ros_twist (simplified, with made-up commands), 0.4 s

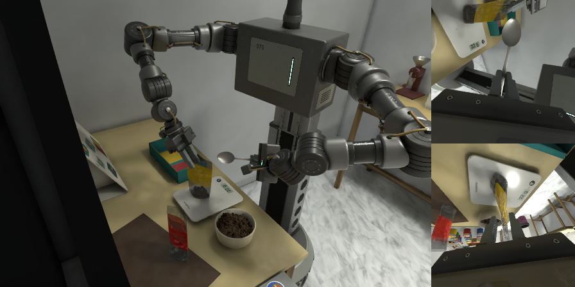R 465 -60 158, -16 54 -83, -96 -28 0, 26. L 385 140 235, -39 -78 -49, -42 -32 85, 8. Base. Camera 1058 604 808, -61 -58 -54, -70 72 3

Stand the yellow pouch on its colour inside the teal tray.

right_twist: {linear: {x: -0.013, y: 0.050, z: -0.001}, angular: {x: 0.00, y: 0.00, z: 0.00}}
right_gripper: {position: 0.026}
left_twist: {linear: {x: 0.000, y: 0.000, z: 0.000}, angular: {x: 0.00, y: 0.00, z: 0.00}}
left_gripper: {position: 0.000}
cmd_vel: {linear: {x: 0.000, y: 0.000}, angular: {z: 0.000}}
